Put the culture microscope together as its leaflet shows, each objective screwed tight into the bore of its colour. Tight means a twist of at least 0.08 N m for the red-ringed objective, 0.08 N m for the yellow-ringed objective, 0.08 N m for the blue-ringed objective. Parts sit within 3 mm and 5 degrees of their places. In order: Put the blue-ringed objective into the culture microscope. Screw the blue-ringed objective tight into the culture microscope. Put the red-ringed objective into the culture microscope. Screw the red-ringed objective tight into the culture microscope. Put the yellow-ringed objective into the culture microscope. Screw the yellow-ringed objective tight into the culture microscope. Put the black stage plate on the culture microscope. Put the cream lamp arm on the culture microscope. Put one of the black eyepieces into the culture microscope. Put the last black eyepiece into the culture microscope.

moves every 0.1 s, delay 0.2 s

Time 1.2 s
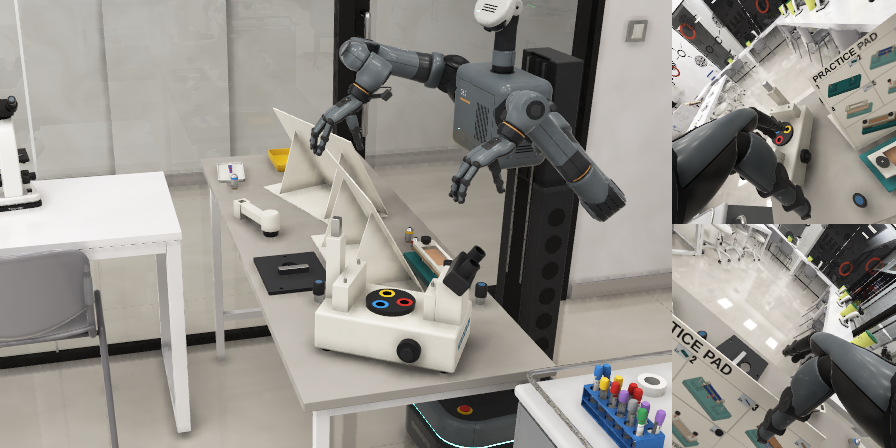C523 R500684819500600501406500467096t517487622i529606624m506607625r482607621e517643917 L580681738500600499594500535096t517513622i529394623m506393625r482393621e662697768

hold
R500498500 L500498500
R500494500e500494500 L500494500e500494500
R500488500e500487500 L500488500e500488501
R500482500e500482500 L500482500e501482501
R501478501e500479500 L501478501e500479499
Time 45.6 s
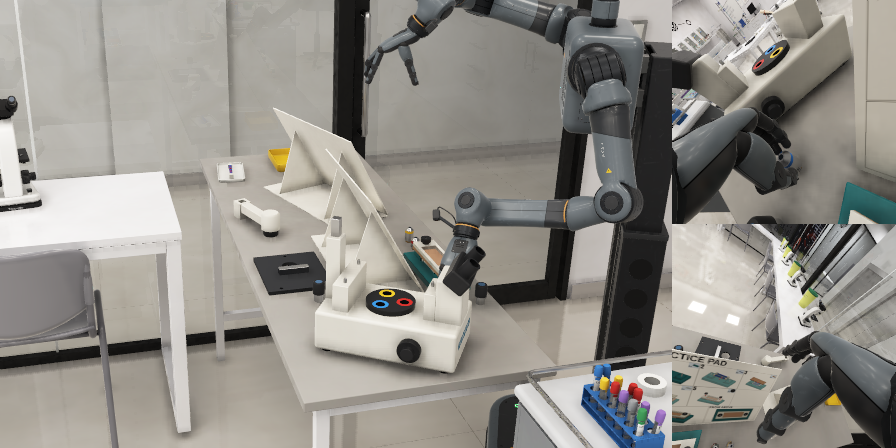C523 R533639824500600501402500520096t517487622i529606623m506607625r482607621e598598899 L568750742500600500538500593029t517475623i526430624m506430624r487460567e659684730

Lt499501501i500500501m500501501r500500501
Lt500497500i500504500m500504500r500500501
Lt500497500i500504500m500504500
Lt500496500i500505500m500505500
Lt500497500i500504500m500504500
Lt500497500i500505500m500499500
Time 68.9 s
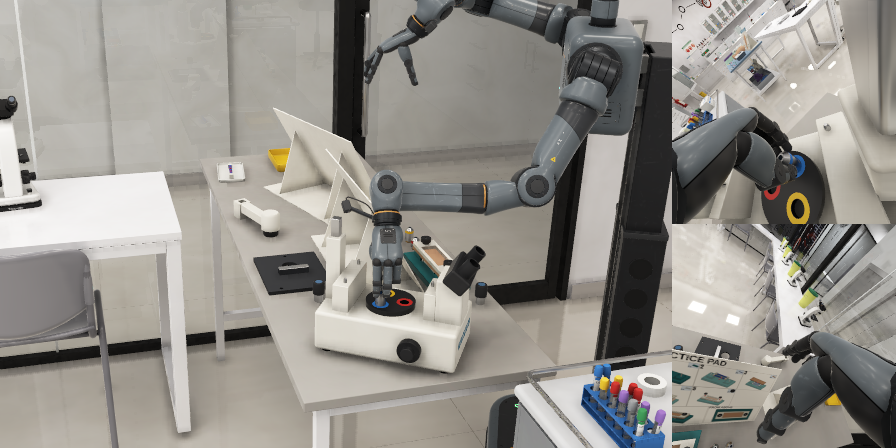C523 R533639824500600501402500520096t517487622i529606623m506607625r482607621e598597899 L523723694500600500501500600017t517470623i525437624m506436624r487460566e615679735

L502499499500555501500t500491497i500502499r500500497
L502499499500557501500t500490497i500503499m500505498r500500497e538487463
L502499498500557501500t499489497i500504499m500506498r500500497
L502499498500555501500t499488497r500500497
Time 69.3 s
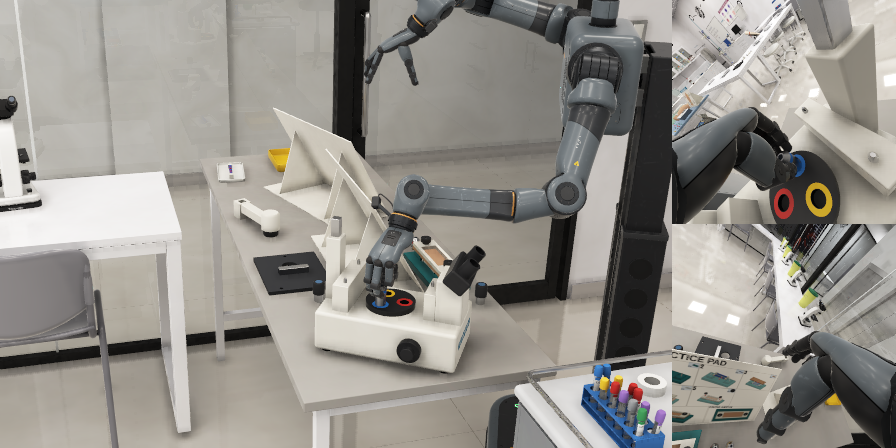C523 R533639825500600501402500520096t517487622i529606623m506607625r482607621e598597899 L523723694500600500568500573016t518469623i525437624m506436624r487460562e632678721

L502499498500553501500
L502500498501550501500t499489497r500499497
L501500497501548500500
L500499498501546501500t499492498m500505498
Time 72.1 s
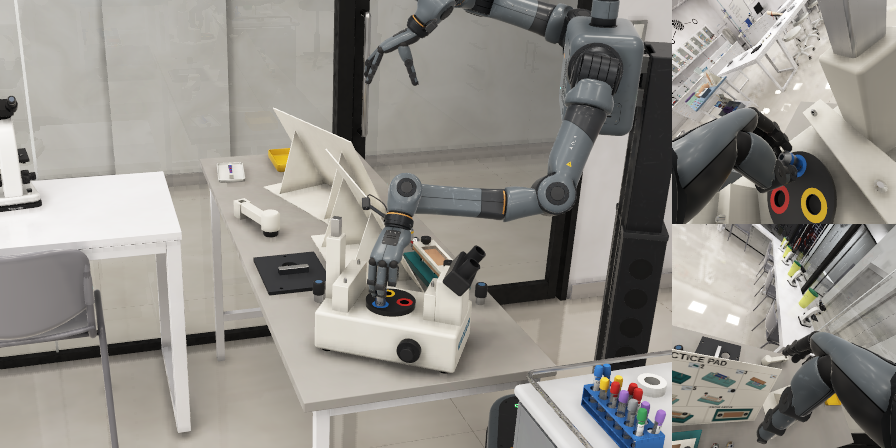C523 R533639824500600501402500520096t517487622i529606623m506607625r482607621e598598899 L523723694501600499560500580017t517471623i525437624m506438624r487460564e628680726

L502499499501556501500r500500497e520472459
L502499499501554501500m500508497
L502500499501551501500r500500497
L502500499501549501500
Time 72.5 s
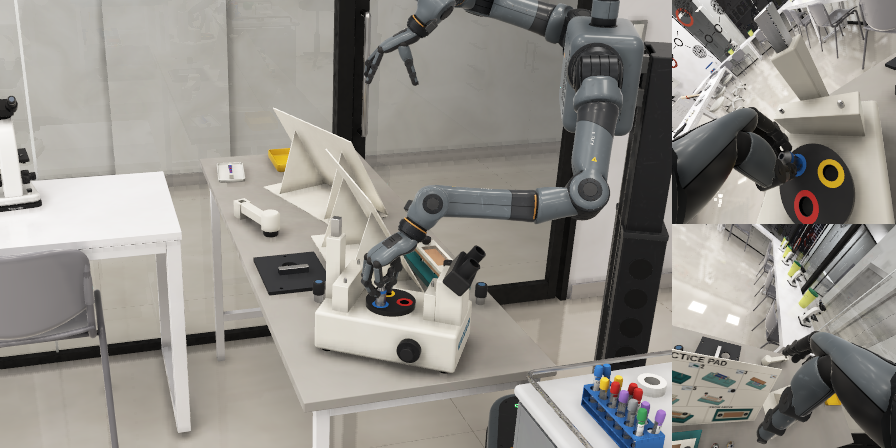C523 R533639824500600501402500520096t517487622i529606623m506607625r482607621e598597899 L524723694501600499598500520016t517470623i525437624m506438625r487460561e636670710

L501499499501545501500
L501499500501533501500r500499498
L501499500501519500500
L501499500501509500500
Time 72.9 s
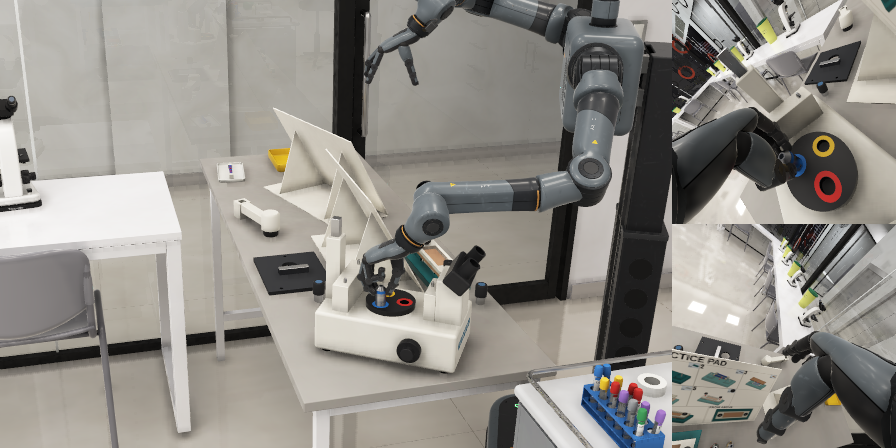C523 R533639824500600501402500520096t517487622i529606623m506607625r482607621e598598899 L524723694499600499587500450015t517470623i525437624m506438624r487459558e627660705

Lr500499499
hold
hold
L501499500500502499500t500492498i500504499m500506498
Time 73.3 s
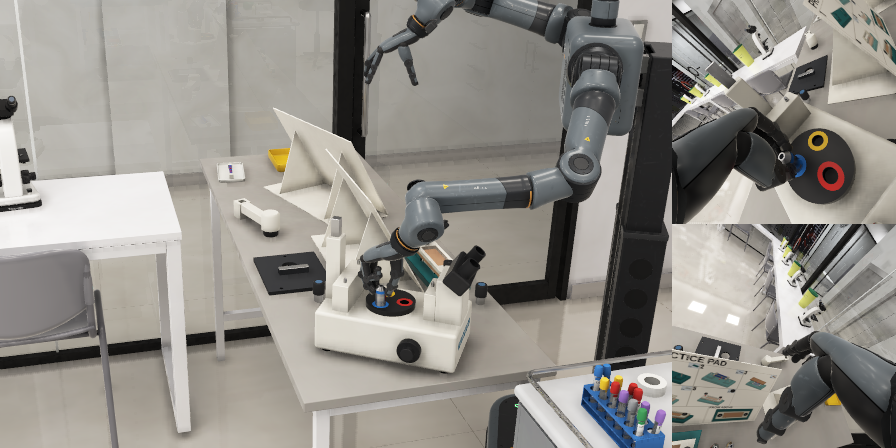C523 R533639824500600501402500520096t517487622i529606623m506607625r482607621e598597899 L524723694499600500582501443016t517470623i525437624m506438625r487458557e625660705

Lt500498500i500501500m500502500
L501499500500495500500t500501500i500499500m500499500
L501499500500484500500t500501500i500499500m500499500
L501500500500469499500t500502500i500498500m500498500e524518506
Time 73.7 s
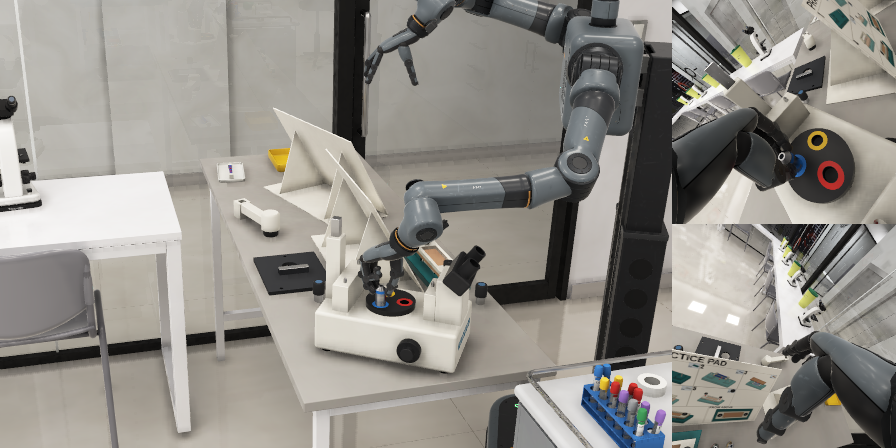C523 R533639824500600501402500520096t517487622i529606623m506607625r482607621e598597899 L524723694500600500582500443017t517471623i525437625m506438625r487458557e625659705

L501500500500457499500t500502500i500498500m500498500e527527514
L500500500499450500500t500504500i500495500m500494499r500501502
L499500500499448500500i500495500m500494499r500501505
L498500501500447500500t500503500m500496499r500502506
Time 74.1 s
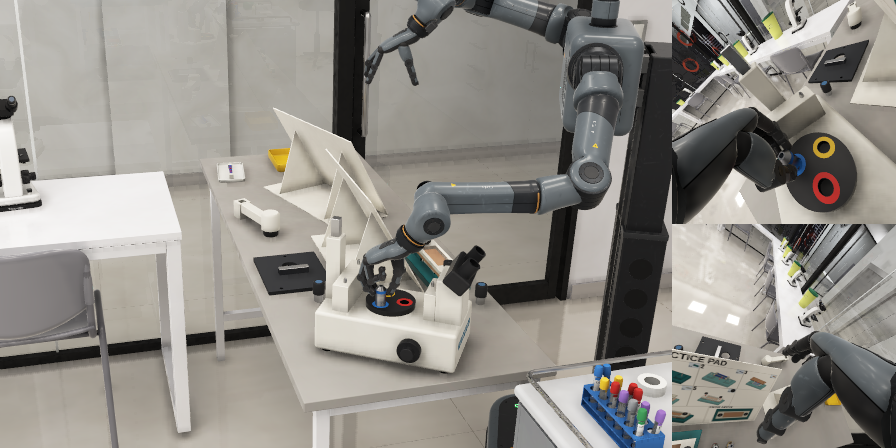C523 R533639824500600501402500520096t517487622i529606623m506607625r482607621e598597899 L524723694501600500599499489022t517473623i525433625m506434625r487458557e635668709

L497500501499445500500i500499500m500499500r500501506
L497500501499444500500r500501505
L498500502499443499500t500499500i500502500r500500504
L498500502499445499500t500495500i499506500m500505500
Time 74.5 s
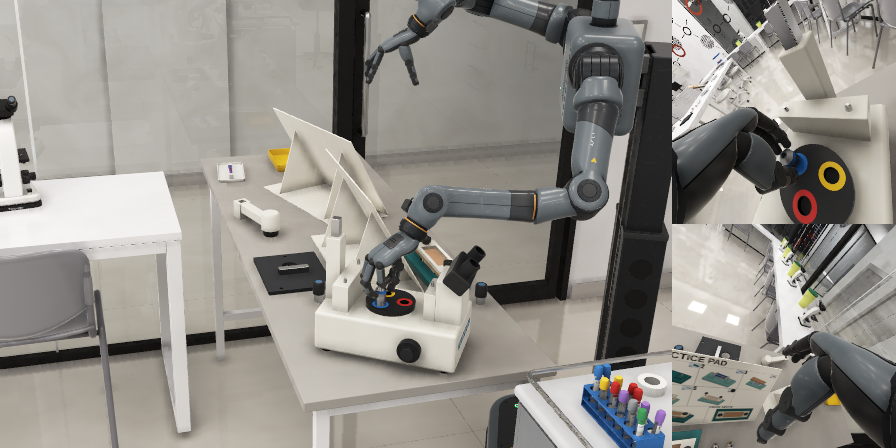C523 R533639824500600501402500520096t517487622i529606623m506607625r482607621e598597899 L524723693499600501570500572030t517476623i526429625m506430624r487460564e631680724

L498500501499447499500t500496500
L499500501499457498500t500496500i499506500m500505500
L499499501499471498500t501500500i500501500m500500499
L500499500499490499500t501493499i500503499m500502499r500500499
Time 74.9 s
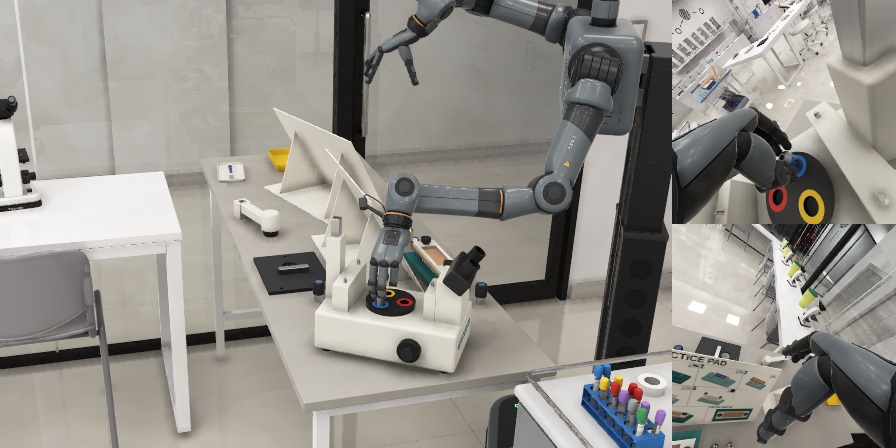C523 R533639824500600501402500520096t517487622i529606623m506607625r482607621e598597899 L523723694499600500502500600021t517473623i525435625m506434624r487460567e613680738

L501499500500508500500t501484495i499508497m500508497r500500497
L502500500500527500500t502476492i499512496m500512496
L502500500500542500500t502479493r500500497e539508477
L502499499500551500500t501481494m500509497r500500497
